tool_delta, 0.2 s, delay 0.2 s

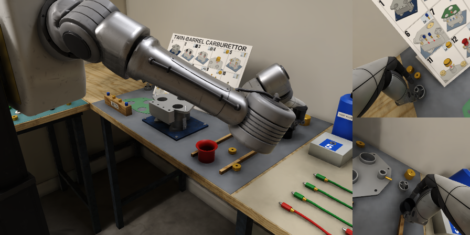R 376 504 912, 0 100 0, 90 0 43, 21, tips 14 25 134, 17 78 135, 7 47 80, -11 44 71. L -148 480 1392, 0 100 0, -76 0 -65, 13, tips 15 -30 135, 17 -71 135, 7 -47 80, -11 -43 71. Base. Camera 537, -1 45 89, 100 2 0

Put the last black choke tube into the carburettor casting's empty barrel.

R500500499500500500482t501513497i501487497m500500496r500500498 L500500500500500500501t500500500i500499500m500500500r500500501
